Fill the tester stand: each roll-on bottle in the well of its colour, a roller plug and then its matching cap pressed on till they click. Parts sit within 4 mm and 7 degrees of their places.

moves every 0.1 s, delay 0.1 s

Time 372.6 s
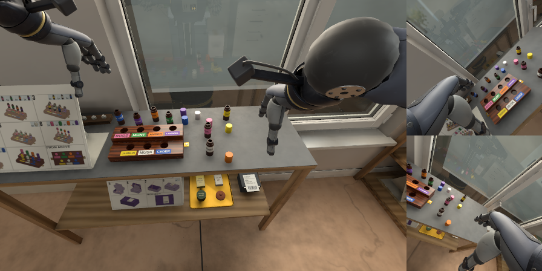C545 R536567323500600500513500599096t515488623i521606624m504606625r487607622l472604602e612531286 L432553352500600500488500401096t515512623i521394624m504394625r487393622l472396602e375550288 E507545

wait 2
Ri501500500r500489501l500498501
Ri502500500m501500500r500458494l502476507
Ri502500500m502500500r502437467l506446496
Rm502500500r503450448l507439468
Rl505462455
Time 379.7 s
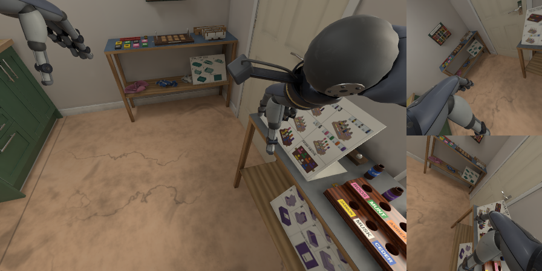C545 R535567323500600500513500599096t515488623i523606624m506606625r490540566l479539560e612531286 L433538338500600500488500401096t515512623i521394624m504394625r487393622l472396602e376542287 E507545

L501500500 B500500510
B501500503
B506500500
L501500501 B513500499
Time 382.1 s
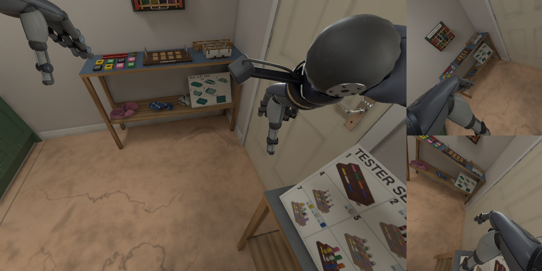C545 R535567323500600500513500599096t515488623i523606624m506606625r490540566l479539560e612531286 L433538338500600500488500401096t515512623i521394624m504394625r487393622l472396602e376542286 E507545

B540500499
B534500500
B526500500
B518500500
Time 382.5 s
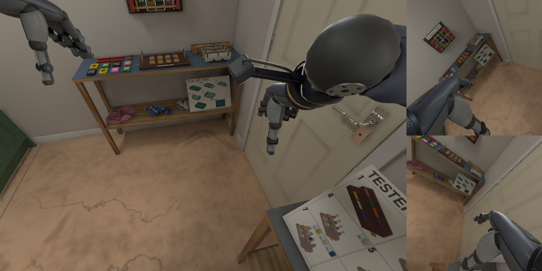C545 R535567323500600500513500599096t515488623i523606624m506606625r490540566l479539560e612531286 L433538338500600500488500401096t515512623i521394624m504394625r487393622l472396602e376542286 E507545

B511500500
B504500498
B500500491
B499500479
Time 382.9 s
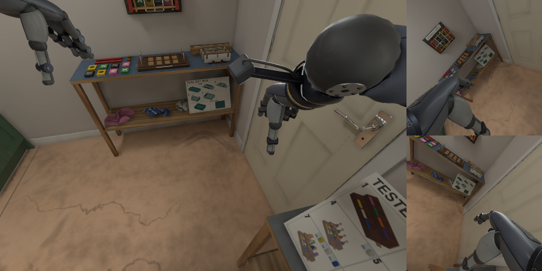C545 R536567323500600500513500599096t515488623i523606624m506606625r490540566l479539560e612531286 L433538338500600500488500401096t515512623i521394624m504394625r487393622l472396602e376542287 E507545

R502500499 B500500466
L503500501 B500500454
B500500444
L502500501 B500500435
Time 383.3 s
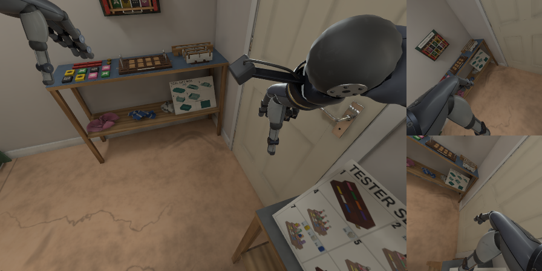C545 R536567323500600500513500599096t515488623i523606624m506606625r490540566l479539560e611531288 L433538338500600500488500401096t515512623i521394624m504394625r487393622l472396602e374542284 E507545

B500500429
R501499499 B500500426
L501500499 B500500424
B500500423
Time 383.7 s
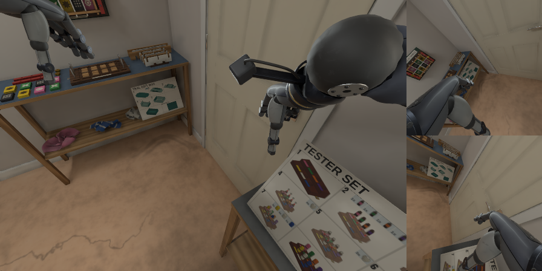C545 R536567323500600500513500599096t515488623i523606624m506606625r490540566l479539560e610531289 L433538338500600500488500401096t515512623i521394624m504394625r487393622l472396602e374542284 E507545

B500500425
R500500499 B500500430
B500500437
B500500445
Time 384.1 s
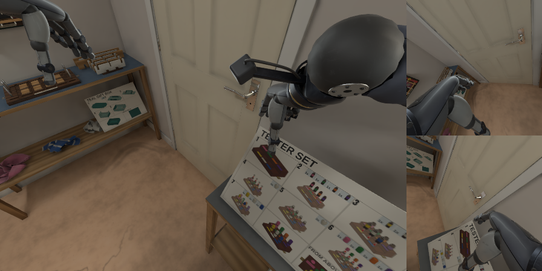C545 R536567323500600500513500599096t515488623i523606624m506606625r490540566l479539560e611531288 L433538338500600500488500401096t515512623i521394624m504394625r487393622l472396602e374542284 E507545

B500500454
R498500500 B500500465
L498500500 B500500478
B500500491
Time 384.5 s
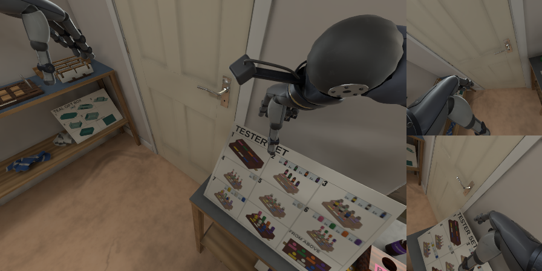C545 R536567323500600500512500599096t515488623i523606624m506606625r490540566l479539560e612531286 L433538338500600500488500401096t515512623i521394624m504394625r487393622l472396602e375542287 E507545

L497500499
hold
hold
R500500500
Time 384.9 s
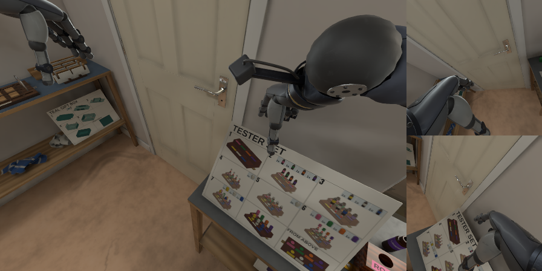C545 R536567323500600500513500599096t515488623i523606624m506606625r490540566l479539560e612531286 L433538338500600500488500401096t515512623i521394624m504394625r487393622l472396602e376542287 E507545

hold
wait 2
E495500
E477500
E450500
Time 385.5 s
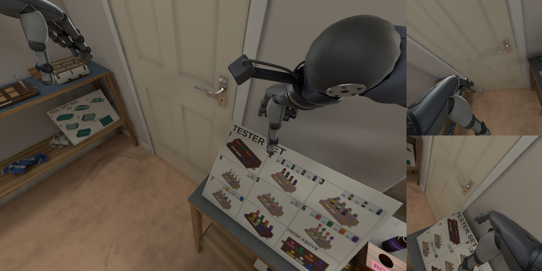C545 R535567323500600500511500599096t515488623i523606624m506606625r490540566l479539560e611531287 L432538337500600500489500401096t515512623i521394624m504394625r487393622l472396602e375542285 E507545

E418501
E388501
E364501
E348501
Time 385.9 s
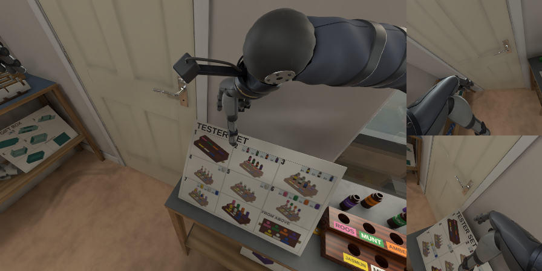C545 R507567329500600500483500599096t515488623i523606624m506606625r490540566l479539560e591531316 L405538314500600500517500401096t515512623i521394624m504394625r487393622l472396602e365542248 E490546

E341501
E344501
E356501
E376501
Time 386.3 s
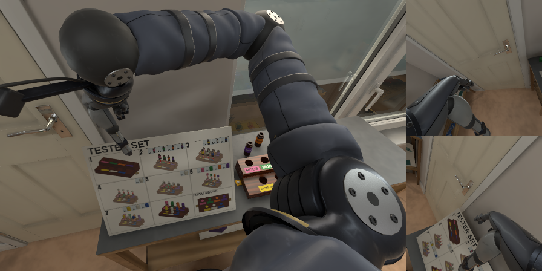C546 R439567308500600500421500561096t515488623i523606624m506606625r490540566l479539560e509531356 L374538227500600500579500439096t515512623i521394624m504394625r487393622l472396602e390542152 E448546

E404501
E437501
hold
hold
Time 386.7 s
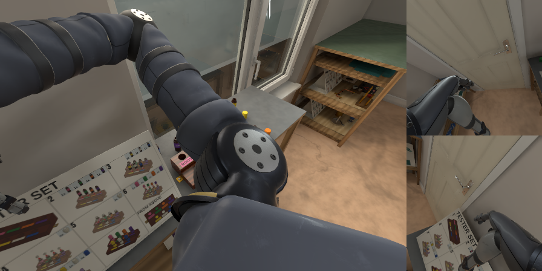C546 R414567278500600500403500525096t515488623i523606624m506606625r490540566l479539560e460530349 L386538178500600500597500475096t515512623i521394624m504394625r487393622l472396602e430542115 E425546

hold
hold
hold
hold
R501498500t500501500i500498501m500499500
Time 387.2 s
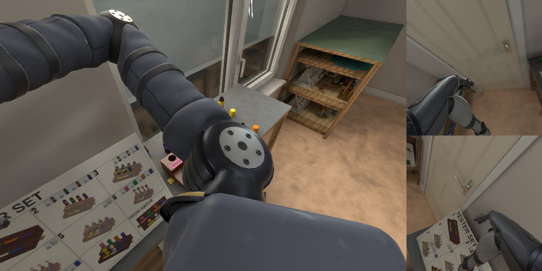C546 R413567276500600500402500522096t515488623i523606624m506606625r490540566l479539560e457530348 L387538175500600500598500478096t515512623i521394624m504394625r487393622l472396602e433542113 E423546

R502488503t500509501i500488501m500491500
R506478507500499500500t500512501i500486501m500488500
R515473518500498500500t500514501i501489500m500488500
R525473530500498500500t500510500i501490499m500488500
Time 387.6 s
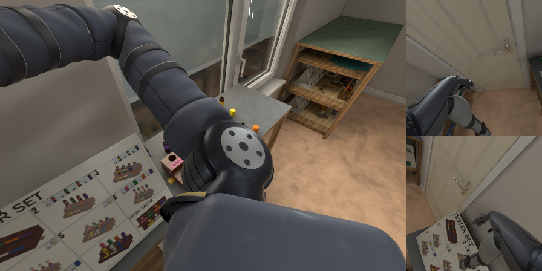C546 R416559280500600500402500521078t515500624i523591626m506595625r490540566l479539560e461528351 L387538175500600500598500478096t515512623i521394624m504394625r487393622l472396602e433542113 E423546

R532482539500498500500t500507500i500489500m500488500
R535493543500497500500t500508500i500488500m500488500
R535499543500497499500t500511500i500495500m500488500
R535500543500498499500t500511500i500495500m500495500
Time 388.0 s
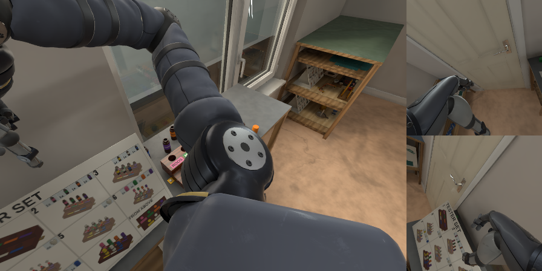C546 R428554295499600500402500517057t515509624i524579625m506581625r490540566l479539560e476531361 L387538175500600500598500478096t515512623i521394624m504394625r487393622l472396602e433542113 E423546

R535500543500498500500t500503500i500496500m500495500
R535500543501497500500t500503500
R536500543501497499500t500503500l500500499
R536500543500498499500t501519497i499492499m500491498r500500498l500500498
